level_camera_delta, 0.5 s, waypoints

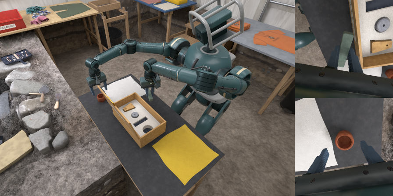R -317 749 815, 0 100 0, -80 0 -61, 78. L 13 702 735, -2 100 1, -98 -1 -21, 21. Base. Camera 837, 0 71 71, 100 0 0

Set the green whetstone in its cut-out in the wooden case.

R500500500499500499500 L472479442499543500490 B500500500
